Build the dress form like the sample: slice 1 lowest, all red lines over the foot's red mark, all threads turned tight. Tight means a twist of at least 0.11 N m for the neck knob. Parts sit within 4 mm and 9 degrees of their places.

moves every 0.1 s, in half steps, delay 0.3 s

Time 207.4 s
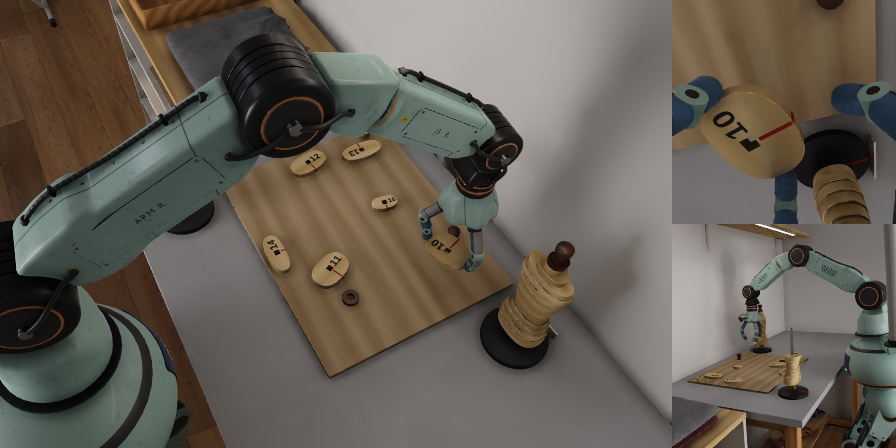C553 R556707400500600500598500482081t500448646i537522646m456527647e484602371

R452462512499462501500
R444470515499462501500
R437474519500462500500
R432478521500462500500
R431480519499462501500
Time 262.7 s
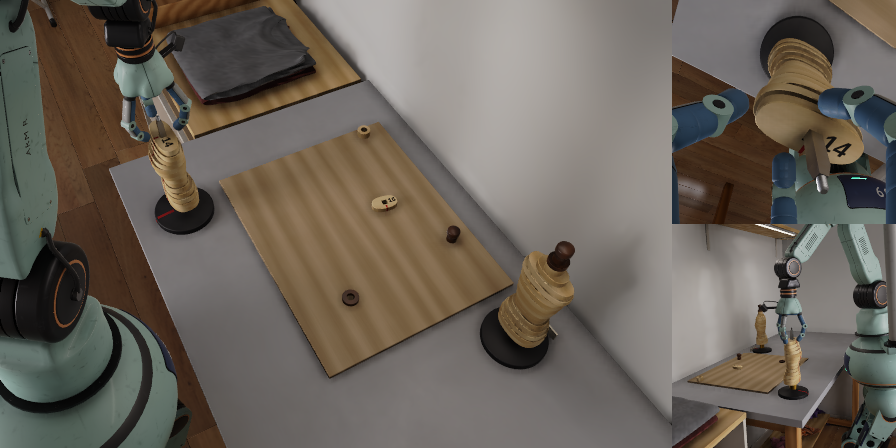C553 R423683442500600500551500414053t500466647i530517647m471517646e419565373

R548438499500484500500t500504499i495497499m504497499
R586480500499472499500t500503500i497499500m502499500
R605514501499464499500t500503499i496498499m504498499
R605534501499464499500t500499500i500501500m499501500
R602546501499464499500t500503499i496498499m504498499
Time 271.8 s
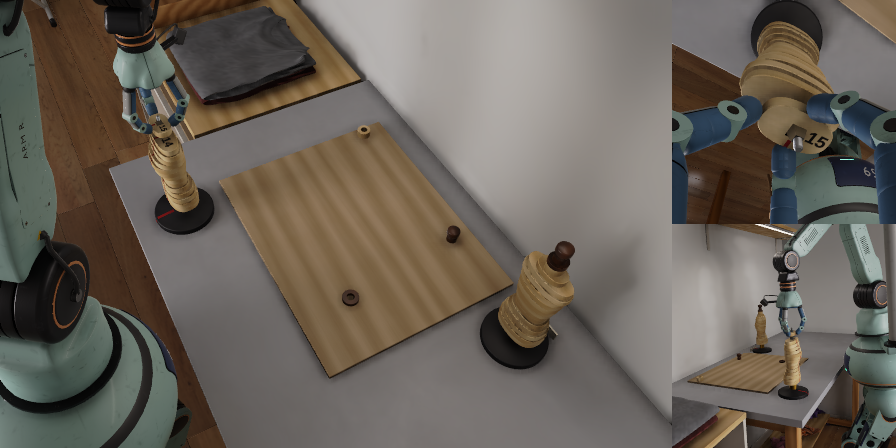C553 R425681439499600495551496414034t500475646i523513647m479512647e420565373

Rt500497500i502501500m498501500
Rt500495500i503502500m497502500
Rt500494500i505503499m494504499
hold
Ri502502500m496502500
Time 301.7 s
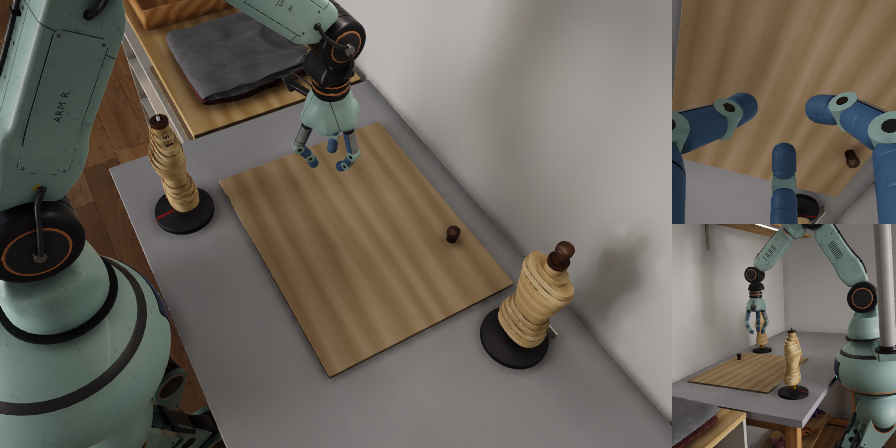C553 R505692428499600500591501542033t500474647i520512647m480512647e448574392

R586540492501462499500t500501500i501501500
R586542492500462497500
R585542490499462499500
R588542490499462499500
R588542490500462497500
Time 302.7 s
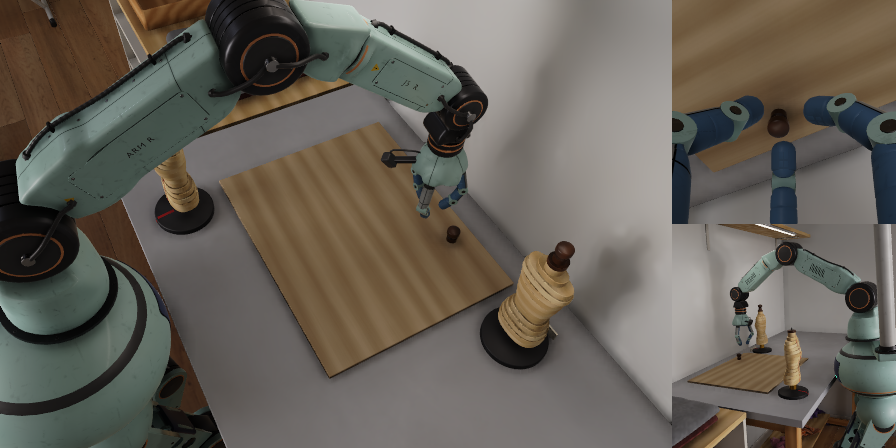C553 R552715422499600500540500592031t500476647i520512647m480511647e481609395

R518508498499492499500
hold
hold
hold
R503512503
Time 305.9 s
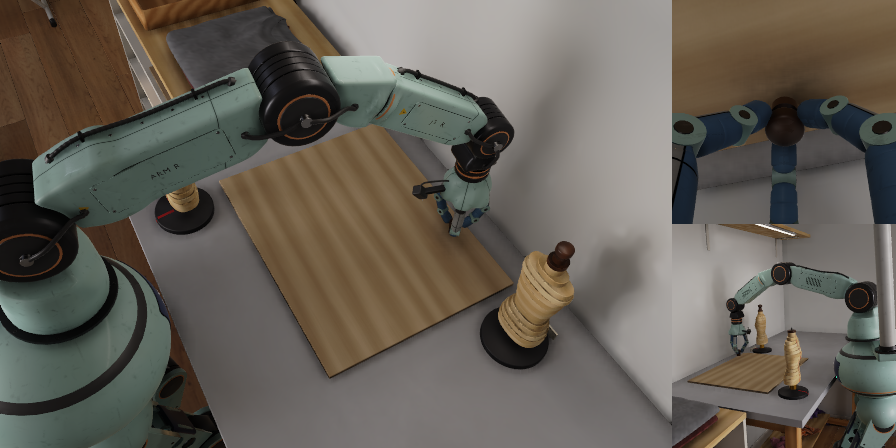C553 R561722422501600500527500596021t500482646i516509646m485509646e487622395

R441456507501466501500
R438468507501462501500
R438472507499462501500
R438472507499464501500
R438472507499464501500
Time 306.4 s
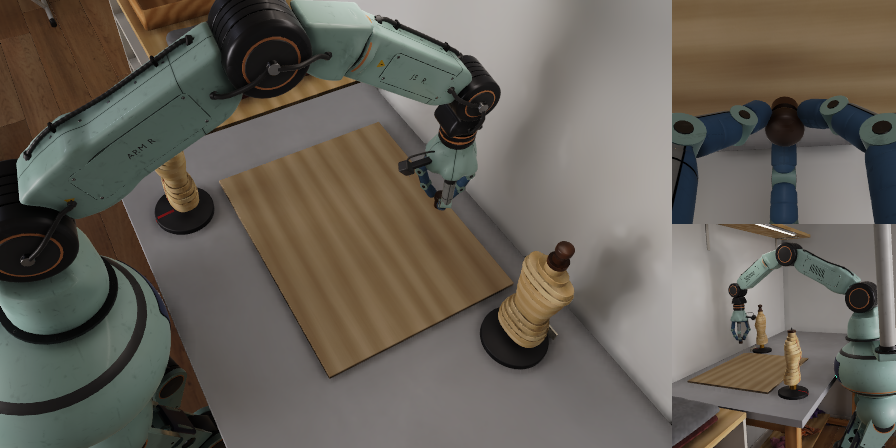C553 R548706423500600501500499600021t500482646i516509646m485509646e476601395

R438472507500462500500
R438472507499462501500
R438472507499462501500
R436472505499462501500
R438472507500464500500
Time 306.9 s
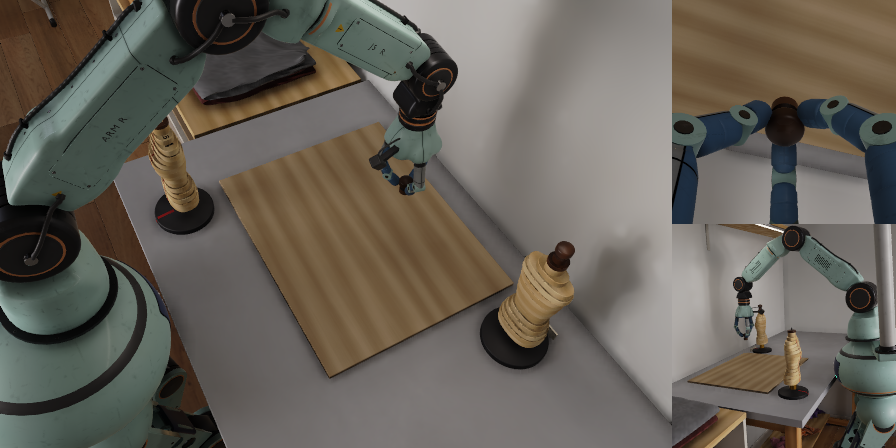C553 R531698425500600500466500594021t500482646i516509646m485509646e465588394

R438472507500464500500
R436472505499462501500
R438472507500464503500
R441472507500464503500
R438470507500462500500
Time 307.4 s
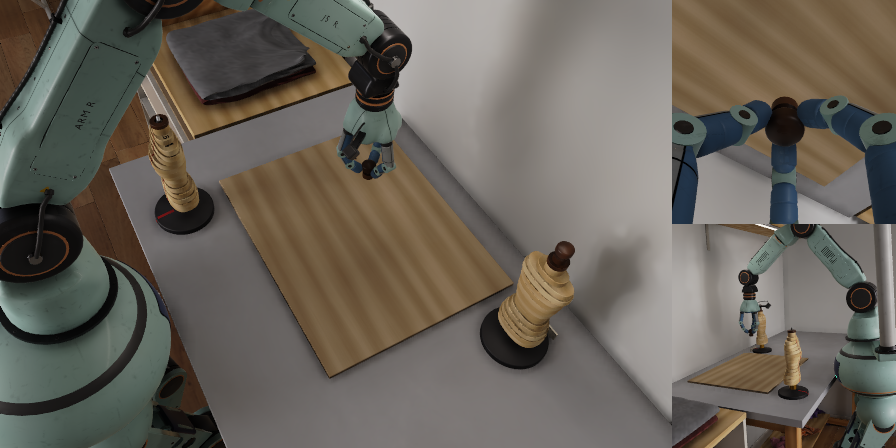C553 R512690427501600500432500574021t500482646i516509646m485509646e452576392

R438470507500462500500
R436472505499462501500
R436472505499464501500
R438470507500464500500
R438472507500464500500
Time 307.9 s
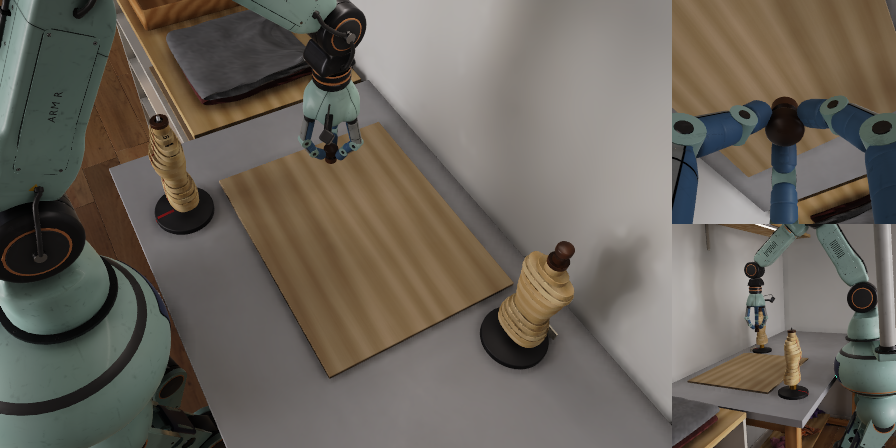C553 R495682429500600500411500545021t500482646i516509646m485509646e439568388

R438474507499464501500i489495495m510493495
R438472507500462503500
R439472505500462503500
R438470507500462500500
R438470507500464500500
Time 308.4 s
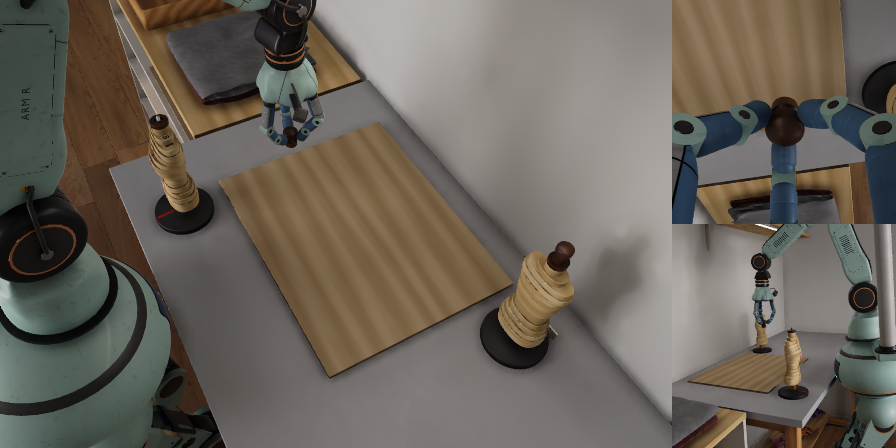C553 R480675430500600500401500516021t500482646i516509646m484509646e426562382

R436472505499464501500
R438474507499464501500
R436472508501462501500
R438472507501462501500
R438476507499464501500
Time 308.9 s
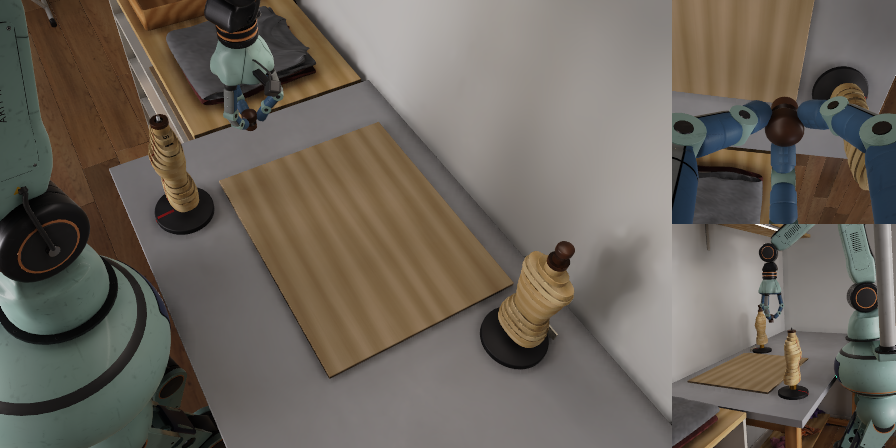C553 R461667433501600500403501477021t500482646i516509646m484509647e416559374

R435478507499464501500
R435482507501464501500i490494495m512494494
R434484505501462501500
R434486505499462501500
R435488507499464501500
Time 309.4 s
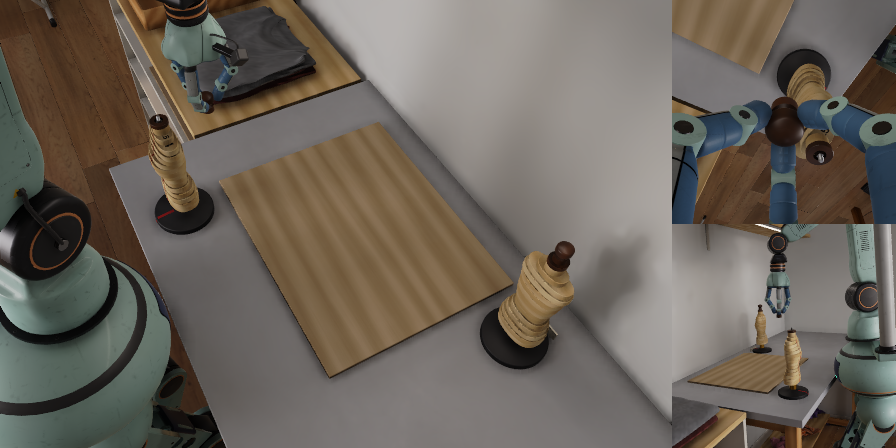C553 R445661434501600500415501448021t500482646i516509646m484509647e409557365

R442488508500468500500
R452490506501474501500
R466492503500482503500
R479496502500488503500
R490498502
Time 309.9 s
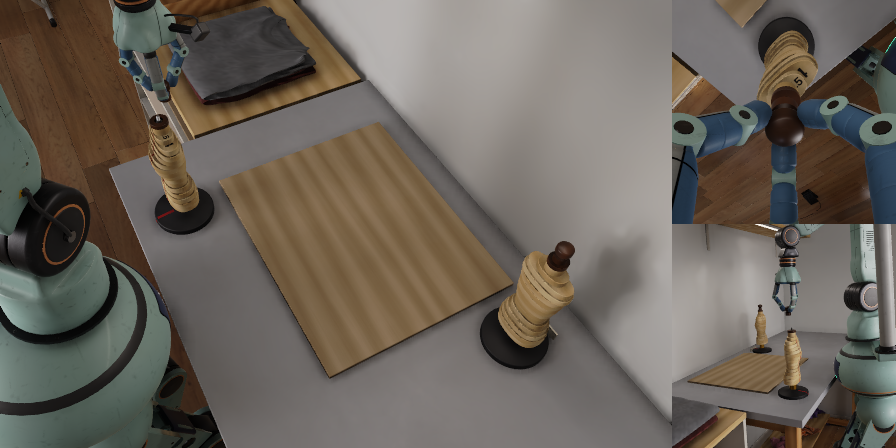C553 R429658436501600500435501424021t500482646i516509646m484509646e408557360

hold
hold
R500506500500498500500
R500512500499494501500
R500520503500486503500
R500528503501482504500
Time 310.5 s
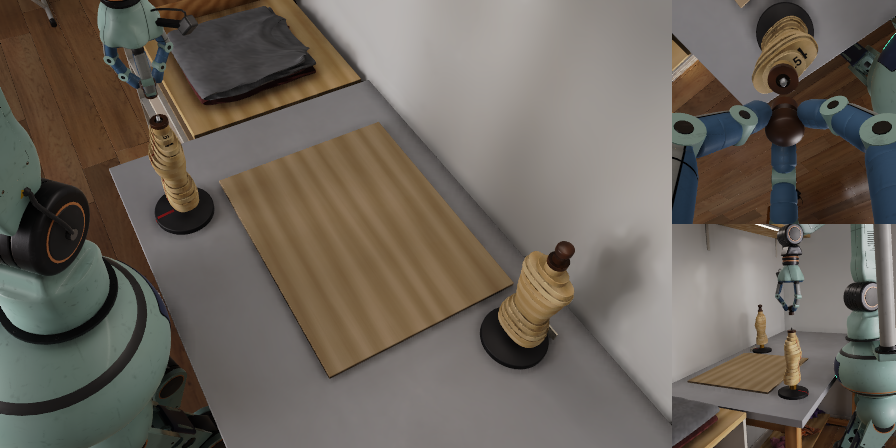C553 R426657436500600500440500420021t500482646i516509646m484509646e408557359

R499532501501482504500
R499532501500484503500
R500530500500488503500
R500524500
R500512500
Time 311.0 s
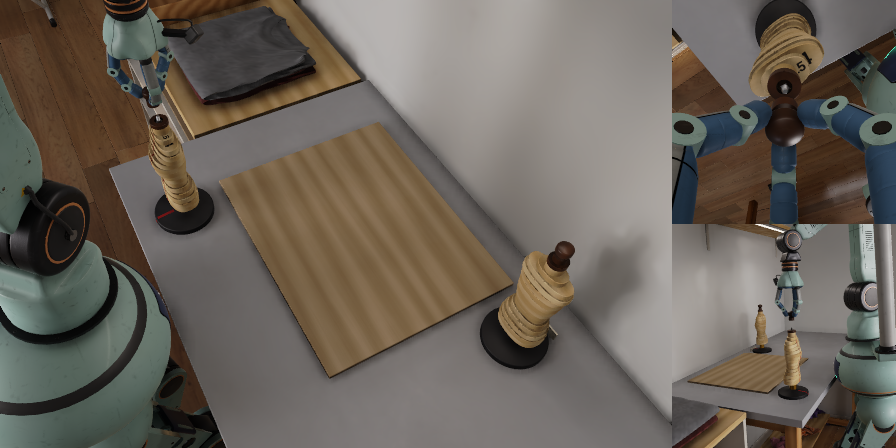C553 R426664437496600501451499413021t500482646i516509646m484509646e409557364

hold
hold
R500502500
hold
R499506501
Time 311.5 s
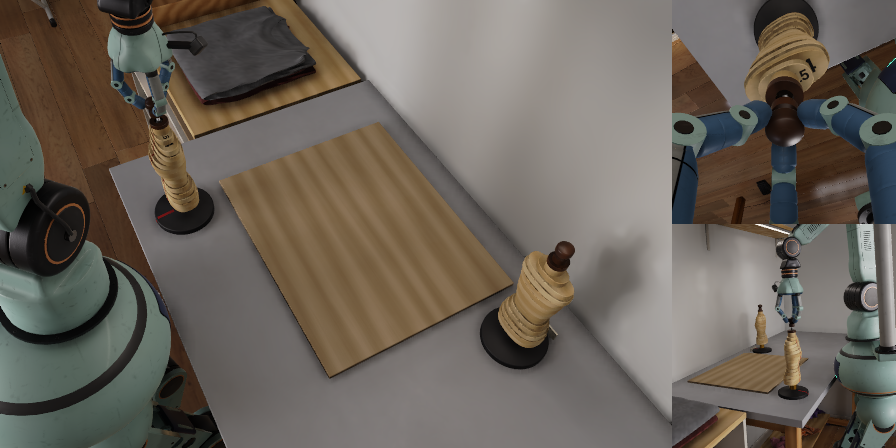C553 R426668437495600500454498411021t500482646i516509646m484509646e410557366

R500508500
R500506500
hold
hold
R503500500
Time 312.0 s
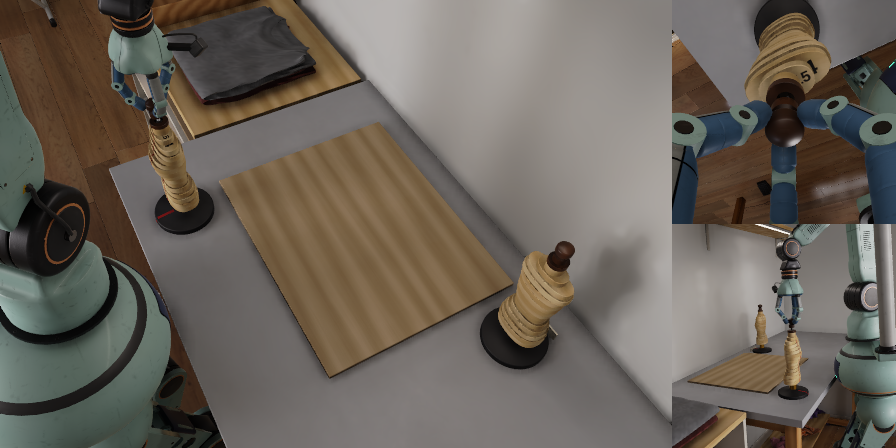C553 R425669437496600501454498411021t500482646i516509646m484509646e410557367

R503496500
hold
hold
R500504500
R500506500
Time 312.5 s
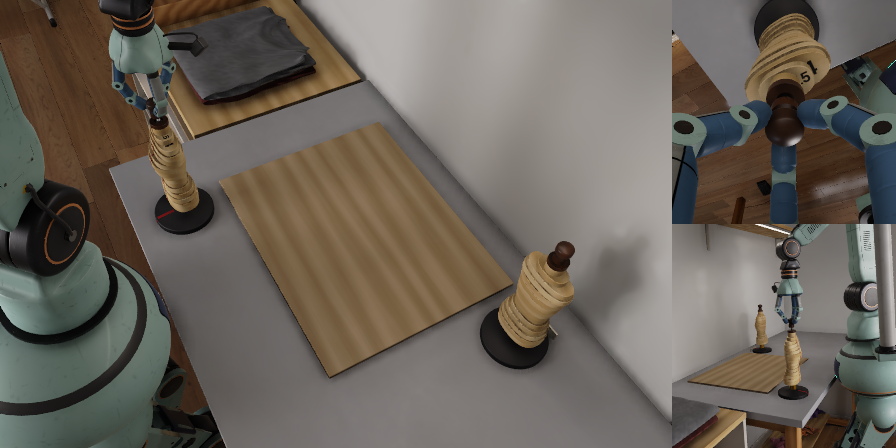C553 R426668437495600500454498411021t500482646i516509646m484509646e410557366

R500506500
hold
hold
hold
R500504500
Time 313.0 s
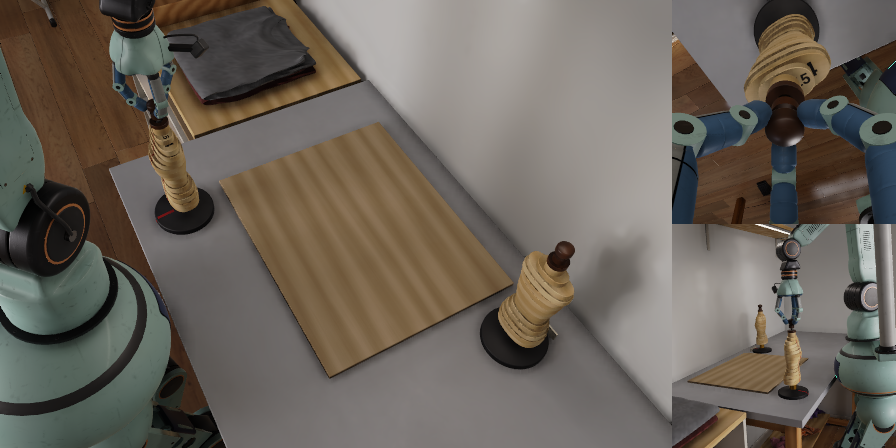C553 R426669437495600500454498411021t500482646i516509646m484509646e410558367

R500506500500506500500m511492494
R500504500497546500500
R501504501497588500500
R500504503496608501500
R499502501496610501500
R500502500496612501500
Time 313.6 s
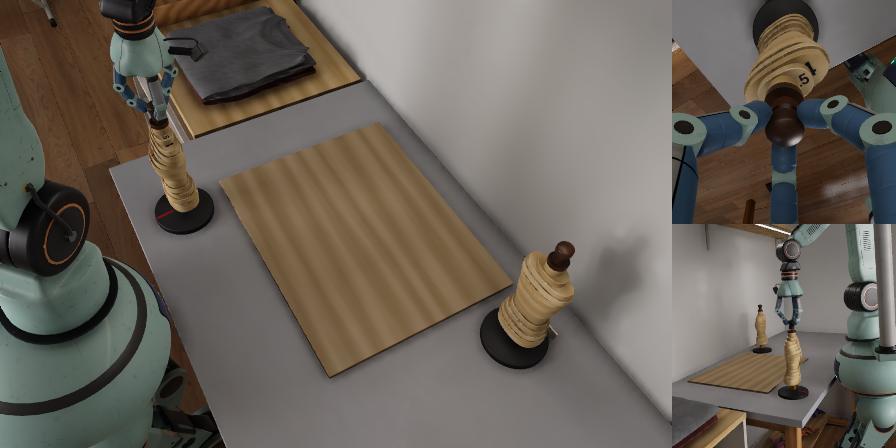C553 R426670437496600500435497424021t500482646i516509646m484509646e410558367

R499502501496612501500
R499502501496612501500
R499502501496614501500
R499502501496614501500
R499502501496612501500
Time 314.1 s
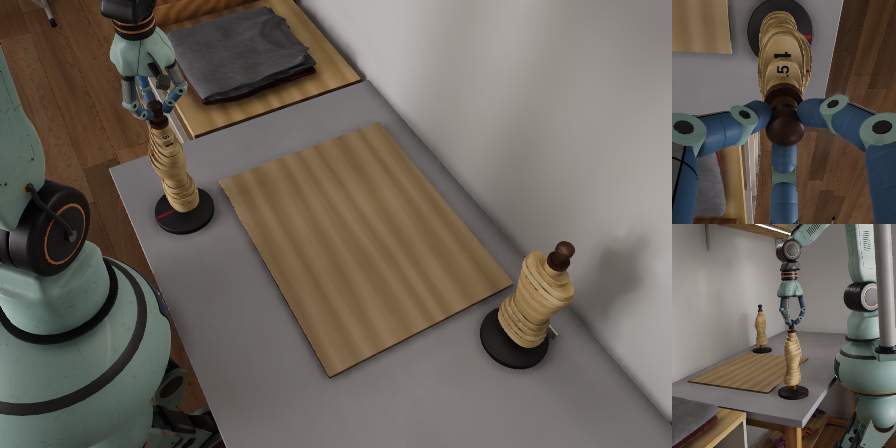C553 R426670437496600500401496515021t500482646i517508646m485509646e410558367

R499502501496610501500
R499502501496612501500i488496495
R499502501496612501500
R499502501496612501500
R499502501496614501500
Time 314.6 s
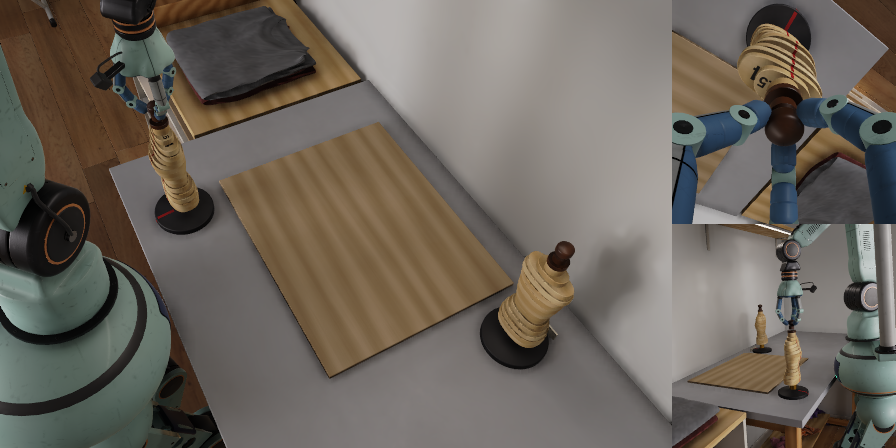C553 R426670437496600500463498593021t500482646i517508646m485508646e410558367

R500502503496614501500
R500502503496610501500
R499502501496612501500
R499502501497612500500
R500502503497610500500
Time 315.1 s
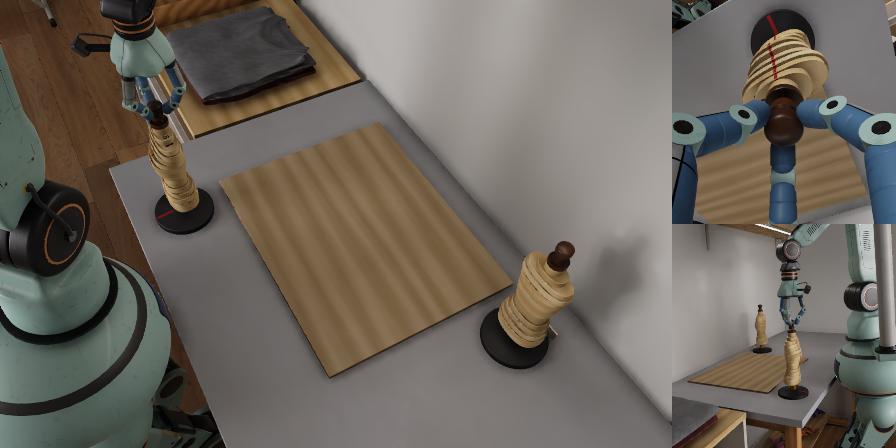C553 R426670437496600500561503579021t500482647i516509646m484508646e410558368

R500502503496612501500
R500502503496612501500
R500502503497612500500i490495495m512494494
R499502501497612500500
R499502501497612500500
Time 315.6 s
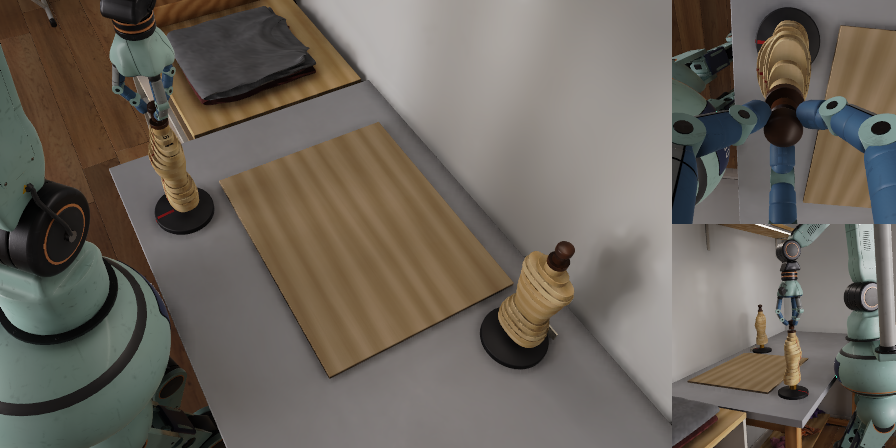C553 R426670437495600500599504488021t500482646i516509646m484508646e410558368

R500502503496612501500
R501502501496610501500
R501502501497604500500
R499502501497564500500
R499502501500524500500
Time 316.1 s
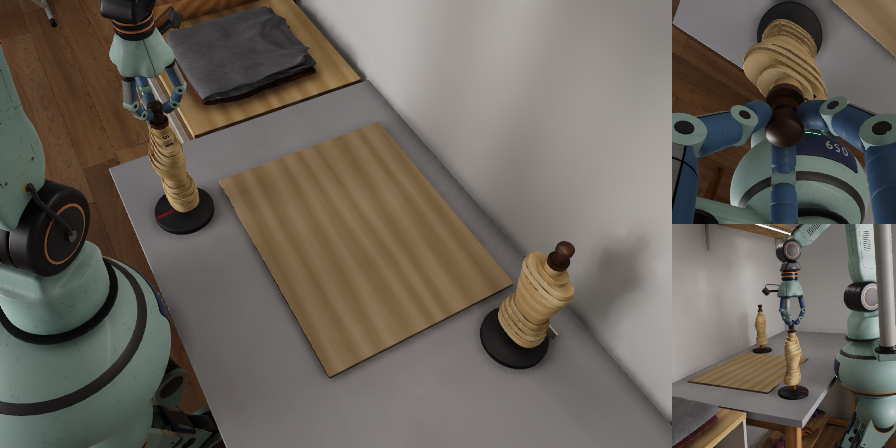C553 R426670437495600500539502408021t500482646i516509646m484509646e410558368

hold
R500500500500500500500
hold
R501502501
Rt500506498i492496497m509494496
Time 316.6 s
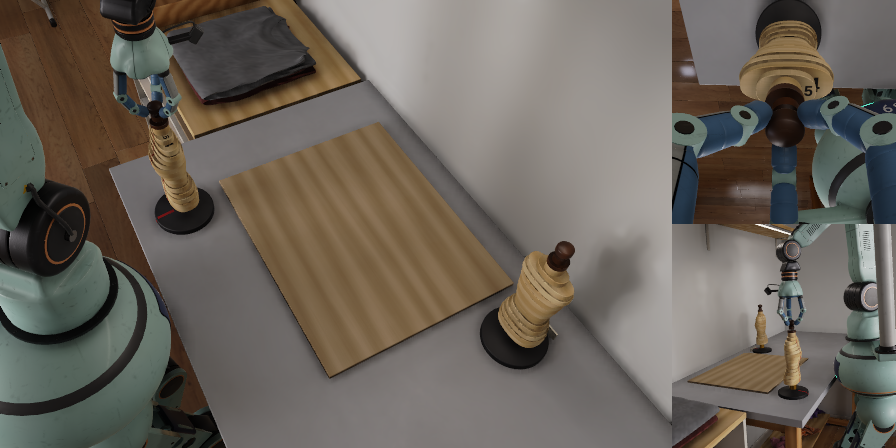C553 R426670437496600500501500400021t500482646i516509646m484509646e410558367

Rt500502499i497498499m503498499
Rt500499500i501500500m499501500
Rt500497500i503502500m497502500
Rt500497500
hold
Ri501500500
Rt500499500
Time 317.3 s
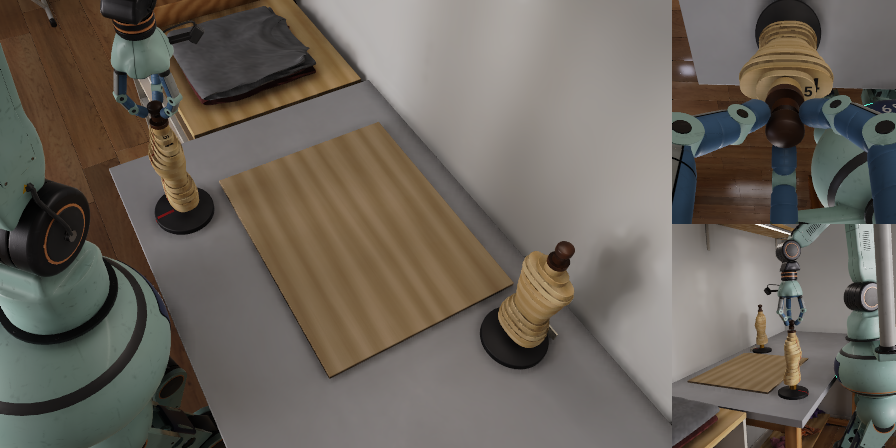C553 R426670437496600500501500400026t500480646i518511646m481511647e410558368

Rt500499500m499500500
R499498499500500494500
R499498499500492492500t500499500i500501501
R497500500501456493500
R500500500500416497500
R500500500499396499500
R500500500500390500500
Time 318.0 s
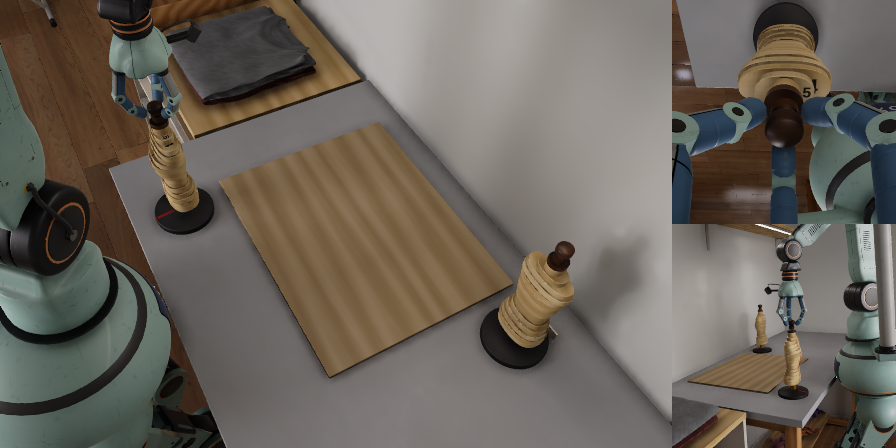C553 R426670437500600500508500400029t500478647i520511646m480511647e410558367

R500500500500394500500
R500500500499392499500
R500500500499392499500
R500500500500390500500
R500500500500392500500
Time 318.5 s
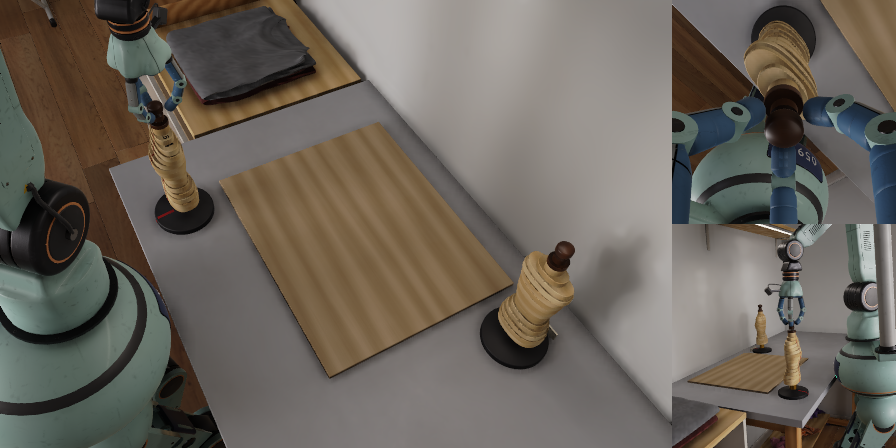C553 R426670437500600500587500450030t500477647i519512647m480511647e410557367

R500500500499392499500
R500500500499390499500
R500500500499390499500
R500500500499390499500
R500500500499392499500
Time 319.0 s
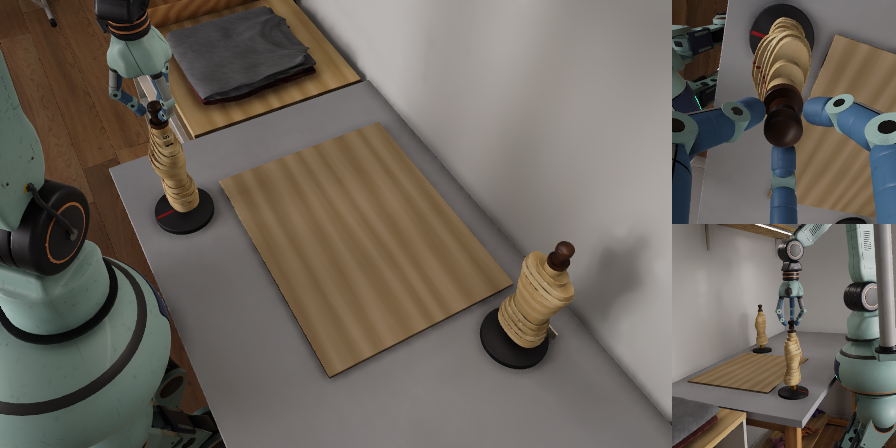C553 R426670437500600500588500548030t500477647i519512647m480511647e410557367

R500500500500390500500
R500500500500394500500
R500500500499394499500
R500500500499392499500
R500500500499392499500
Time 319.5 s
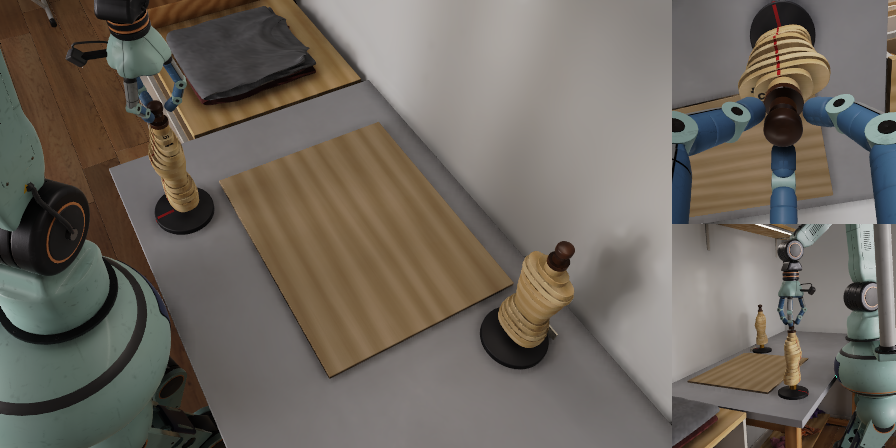C553 R426670437500600501495499600030t500477647i519512647m480511647e410557366

R500500500499390499500
R500500500499392499500
R500500500499390499500t500505500i495497500m505498500
R500500500500390500500
R500500500500398500500t500505500i495496500m505498500
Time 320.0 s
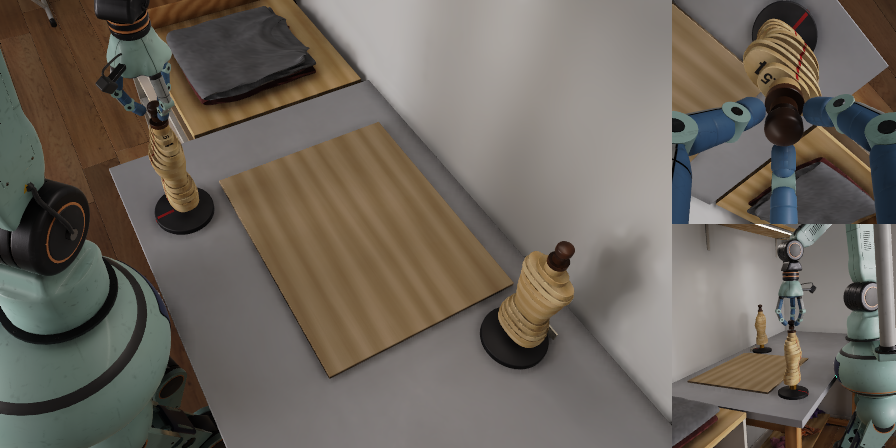C553 R426670437500600500418500557030t500477647i519512647m480511647e410557367

R500500500500436500500t500501500i498498499
R500500500500486500500t500504498i494495496m505497497
R500502500500544500500t500507496i490493494m509495495
R501500501500588500500t500508496i489492494m510494494
R501500501500606500500t500507497i491494495m508495496
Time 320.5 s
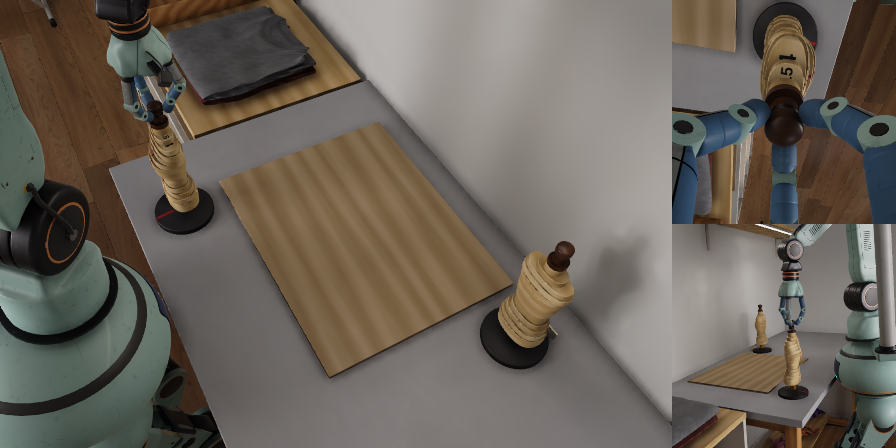C553 R426670437500600500402500482023t500480647i516511648m483510647e410557367

R500500500501610501500t500507497i489494495m508494496
R500498500501612501500
R500500500500610500500
R500500500500610500500
R500498500501610501500
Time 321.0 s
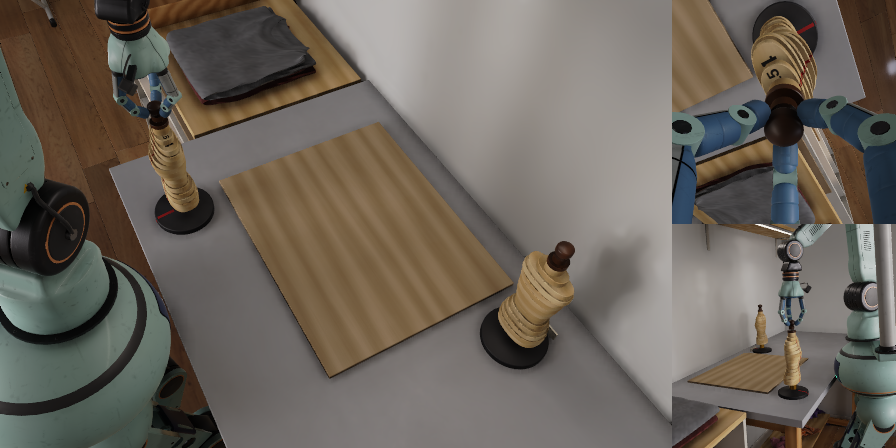C553 R426670437500600500428500569021t500481646i516509647m485510646e410557367

R500500500501610501500
R500500500501612501500
R500498500501610501500
R500498500501610501500
R500500500501612501500
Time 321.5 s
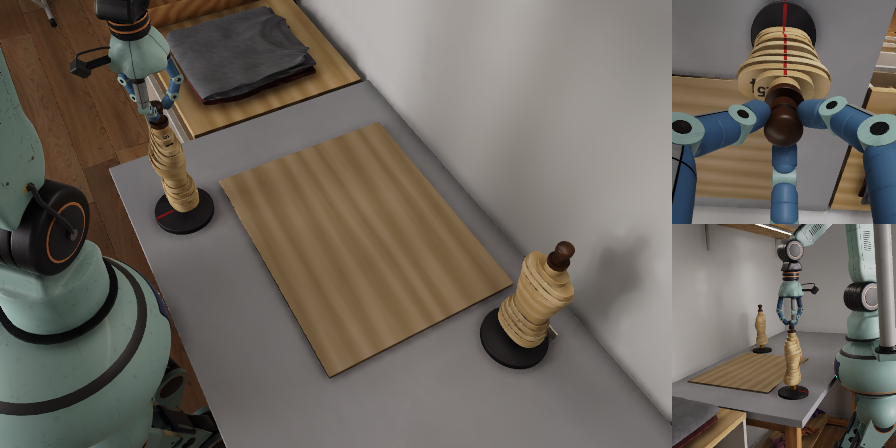C553 R426670437500600500513500599021t500481646i516509647m485509646e410557367

R500500500500612500500
R500498500500612500500
R500498500501610501500
R500498500501610501500i490495495m508493496
R499498501501612501500
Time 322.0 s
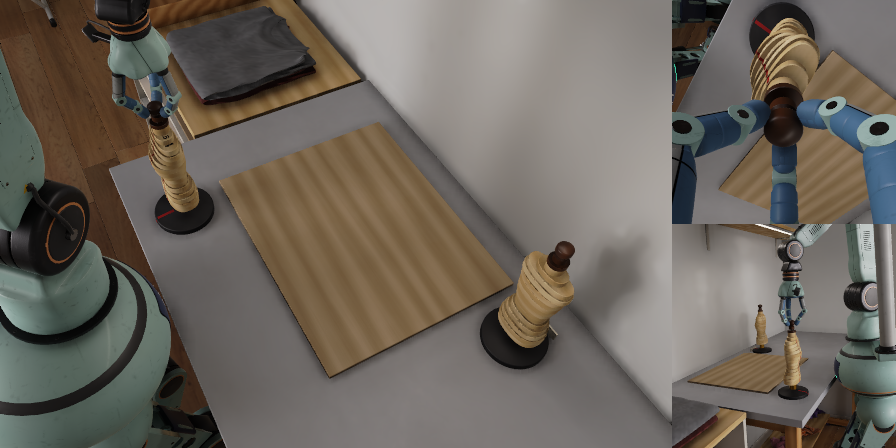C553 R426670436500600500592500539021t500481646i516509647m484509646e410558367

R499500501501610501500
R500500500501612501500
R500498500500608500500
R499498501500608500500
R499500501500610500500
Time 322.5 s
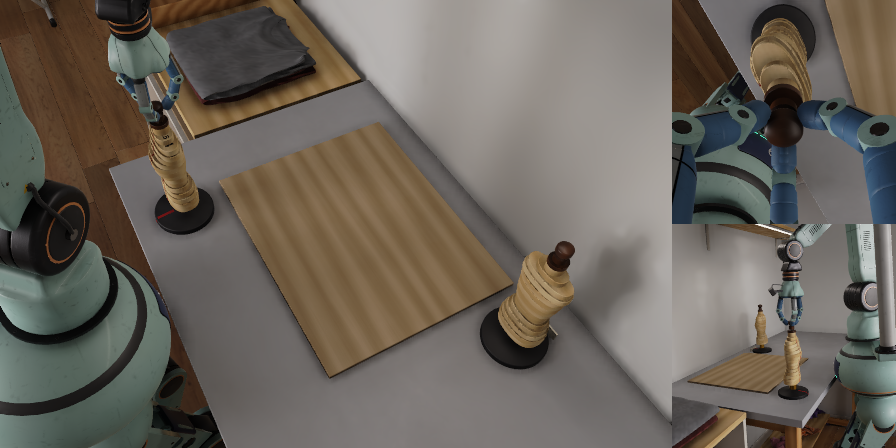C553 R426670436500600500581500441021t500481646i515510647m484509647e410557367

R500500500501604501500
R501498501501564501500
R500498503500524500500
Rt500506498i492495496m507494496
Rt500507497i491494495m508493495
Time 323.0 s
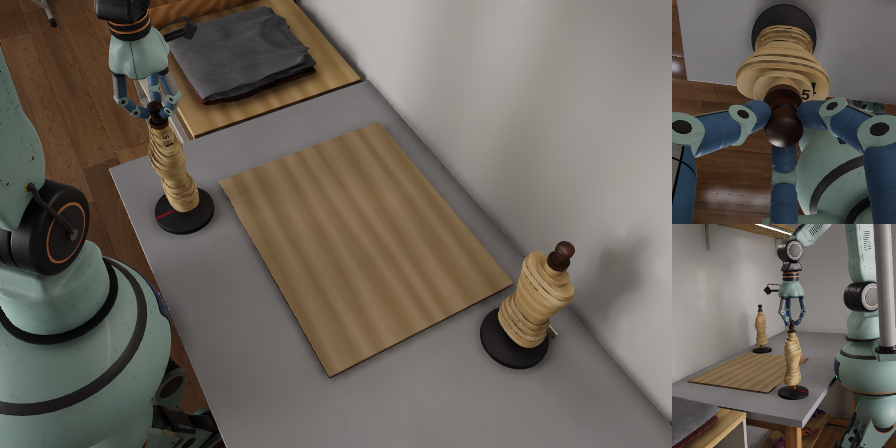C553 R426670436500600500498500400021t500481646i515510647m484509647e410557367

R500500500t500505498i493495497m506494497
Rt500502499i498498499m502498499
Rt500499500i501501500m499501500
Rt500497500i503502500m497502500
Rt500497500
hold
Ri502501500m498501500
Ri502500500
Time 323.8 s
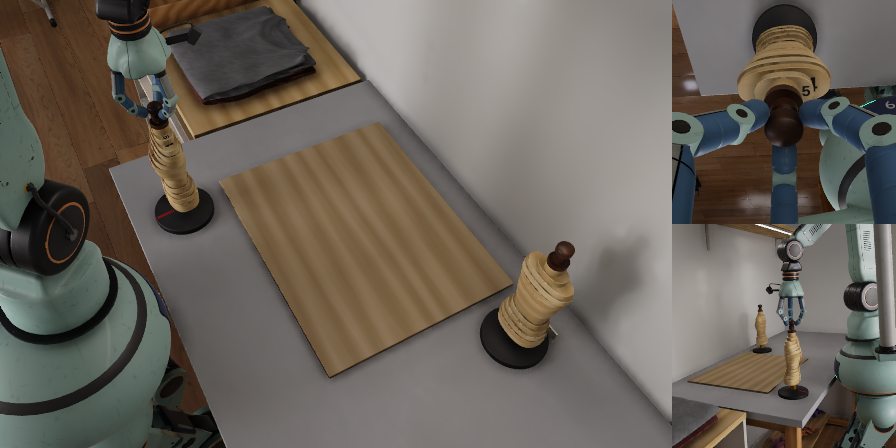C553 R426670437500600500493500400026t500479646i517511647m482511647e410557367

R500500500500494500500t500499500m499500500
R500500500500458500500
R500500500500418500500
R500500500499400499500
R500500500500396497500
R500500500500398500500
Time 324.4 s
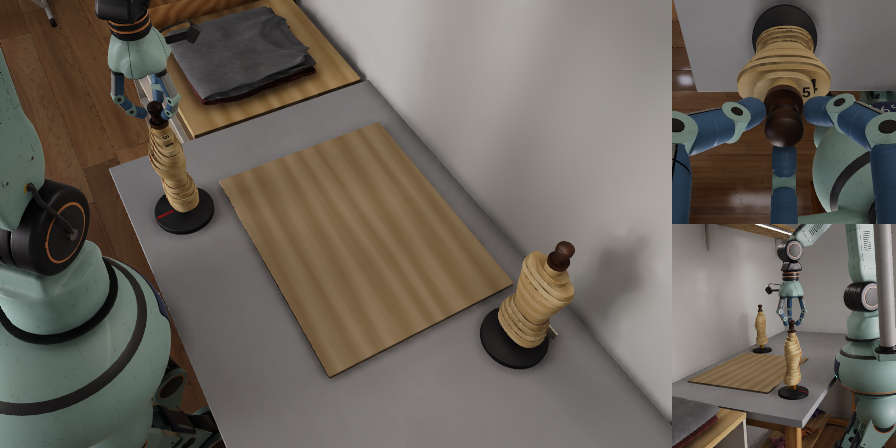C553 R426670437500600500515500401030t500477646i520512647m480512647e410558367

R500500500500398500500
R500500500499396499500
R500500500499396499500
R500500500500396500500
R500500500500398500500
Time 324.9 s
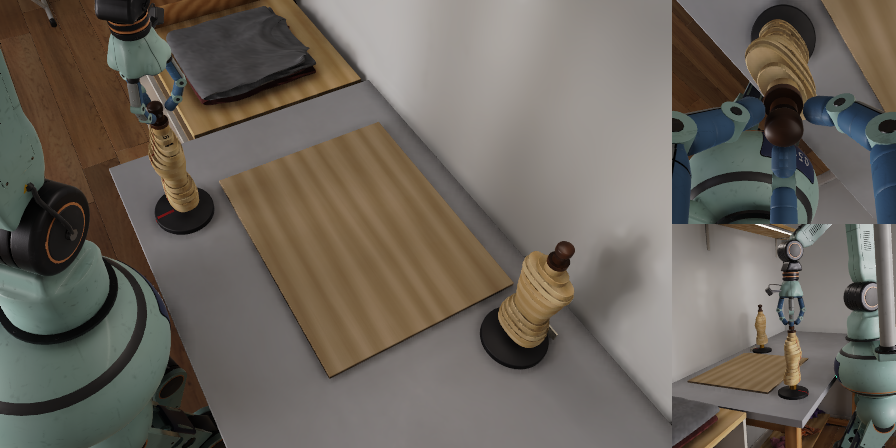C553 R426670437500600500590500456031t500477646i520512647m480512647e410557367

R500500500499398499500
R500500500499398499500
R500500500499398499500
R500500500500396500500
R500500500500396500500
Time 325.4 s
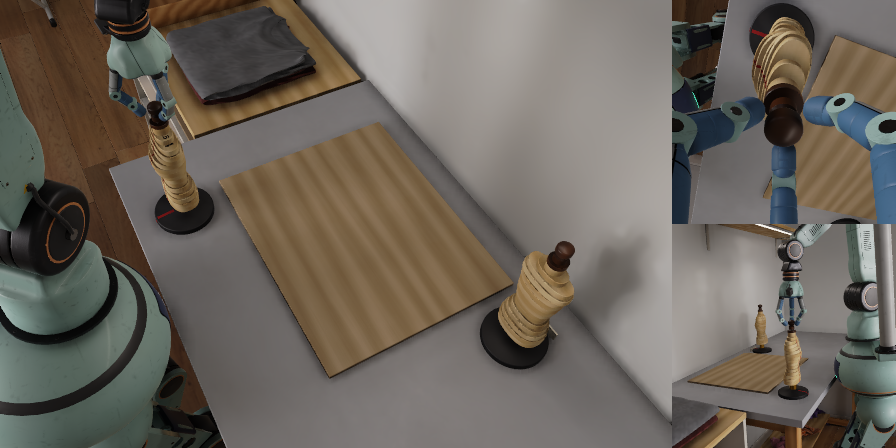C553 R426670437500600500587500549031t500477646i520512647m480512647e410557367

R500500500499398499500
R500500500499396499500
R500500500499398499500
R500500500499396499500
R500500500499398499500
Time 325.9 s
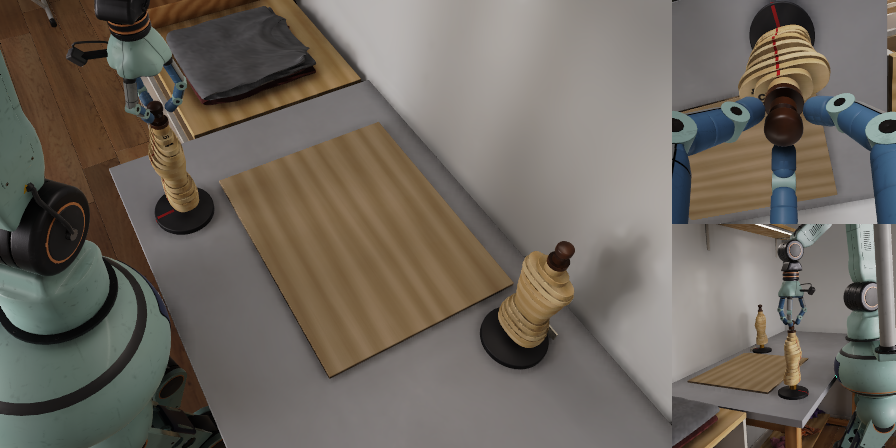C553 R426670437500600500509500600031t500477646i520512647m480511647e410557367

R500500500500398500500
R500500500500396500500
R500500500499396499500
R500500500499398499500t500505500i495497500m505497500
R500500500499398499500
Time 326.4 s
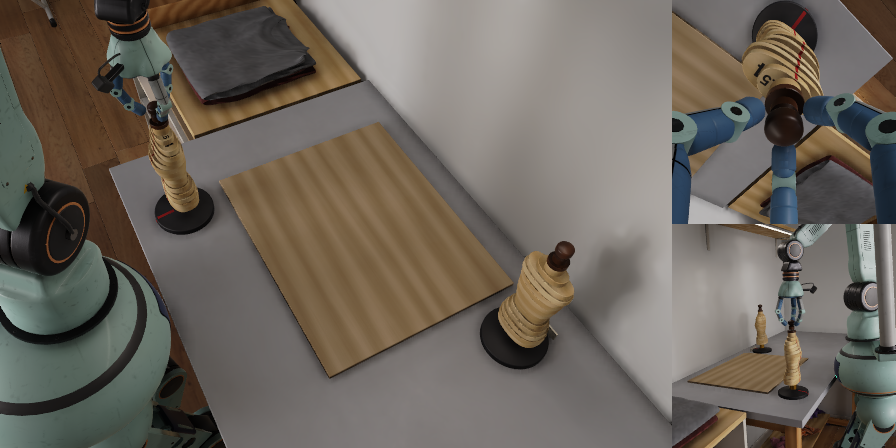C553 R426670437500600500423500563031t500477646i520512647m480511647e410557367

R500500500500404500500i495497500
R500500500500440500500t500501500i498499499
R500500500500486500500t500503498i495496497m505498497
R500500500500542500500t500507497i491493495m510496495
R500500500500588500500t500508497i490493495m511495495
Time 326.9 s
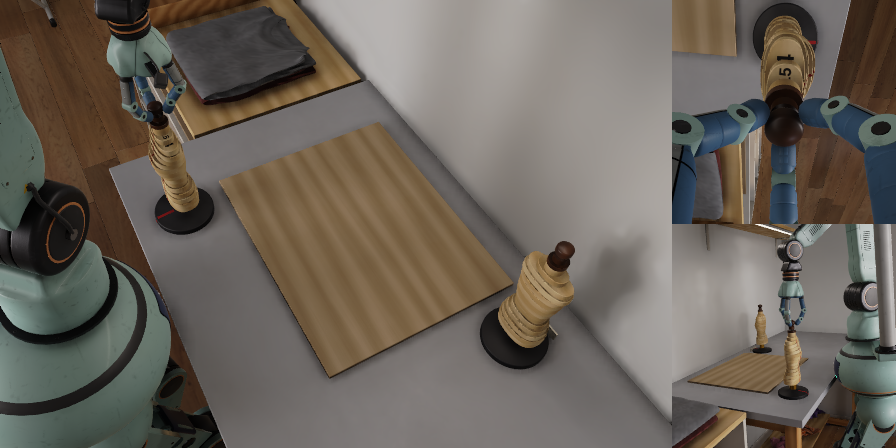C553 R426670437500600500402500478023t500481647i517510648m483509647e410557367

R500500500500608500500
R500500500501612501500m509494496
R500500500501612501500
R500500500501610501500
R500500500500610500500
